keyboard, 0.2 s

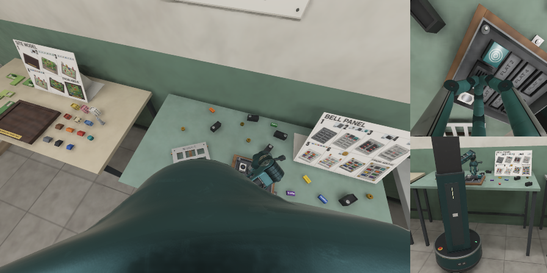R 259 754 211, 1 100 1, -31 1 -95, 0, tips 0 -7 153, 7 4 152, -7 4 152. Base. Head -7 62. Camera 1664, 0 88 47, 100 0 0

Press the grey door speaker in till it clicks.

> d3 r16 s1 index 4 2 1 middle -4 3 2
